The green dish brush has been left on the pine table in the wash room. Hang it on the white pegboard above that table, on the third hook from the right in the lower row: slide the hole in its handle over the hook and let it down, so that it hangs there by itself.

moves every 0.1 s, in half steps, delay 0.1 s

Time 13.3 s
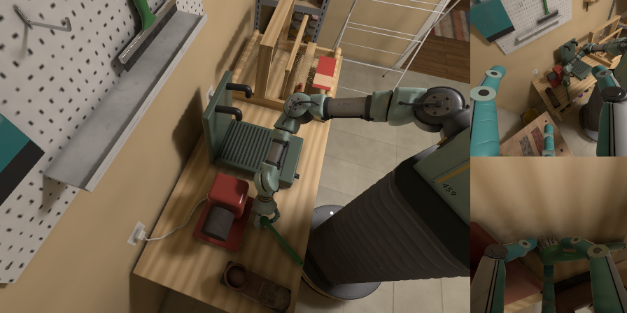C561 R531755316505594466539467414042t500471646i526515646m475514646e557663390 L602557210437548561558478578142t500582647i571459647m429459647e662595170

Rt500525488i469483481m531483481
Rt500521490i470485482
Rm529486483
hold
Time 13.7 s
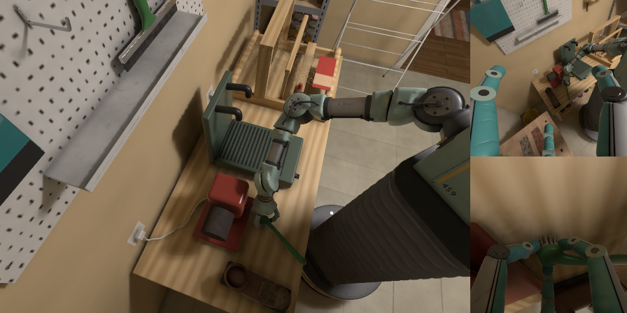C561 R531756316505594466539467414035t500476644i523512645m477511645e557663390 L602557210437548561558478578142t500582647i571459647m429459647e662595170

Rm529487484
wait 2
R502478502
R502456502
R502428502
R502412500
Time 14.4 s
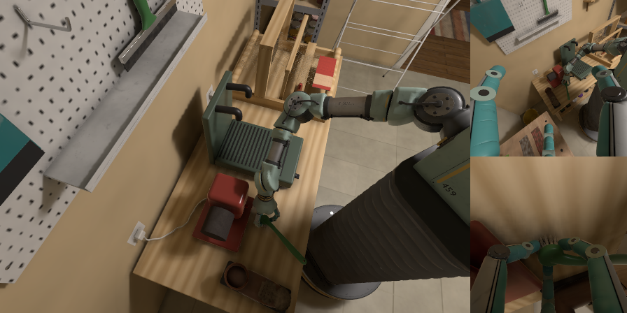C561 R531753317505594466539467414035t500476644i523512645m477511645e557662391 L602557210437548561558478578142t500582647i571459647m429459647e662595170

R502408502
R502412500i470486482m530488483
R502428500500500498500
R502444500
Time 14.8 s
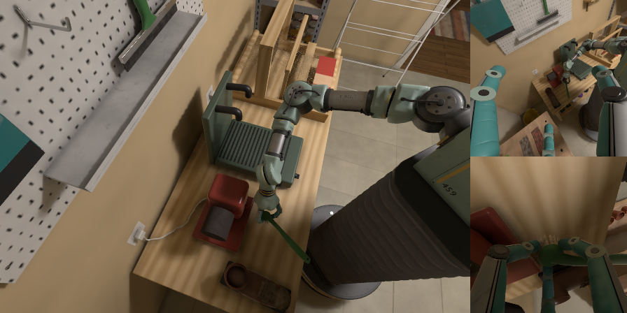C561 R531738317504594466539467414035t500476644i523512645m478512645e555653396 L602557210437548561558478578142t500582647i571459647m429459647e662595170

R502464500
hold
hold
hold
